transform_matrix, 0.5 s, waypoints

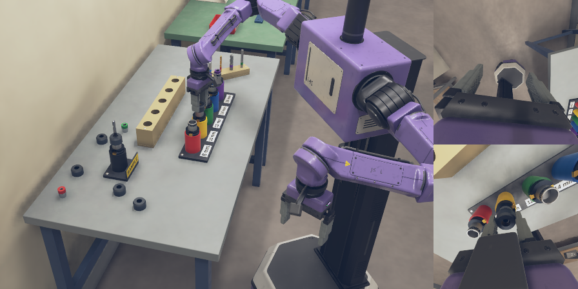R 399 -362 145, 0 0 -100, -79 -61 0, 41. L 390 422 271, 0 0 -100, 50 -87 0, 94. Base. Camera 869 1127 1125, -27 -75 -60, -94 33 1
right matrix: 0.611 -0.792 0.005 0.399 -0.792 -0.611 -0.002 -0.362 0.004 -0.002 -1.000 0.145; gripper: 0.041
left matrix: 0.865 0.501 -0.003 0.390 0.501 -0.865 0.002 0.422 -0.002 -0.003 -1.000 0.271; gripper: 0.094
base: 0.000 0.000 0.000

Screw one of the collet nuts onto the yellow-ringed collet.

right matrix: -0.221 -0.975 0.003 0.399 -0.975 0.221 0.000 -0.363 -0.001 -0.003 -1.000 0.143; gripper: 0.031
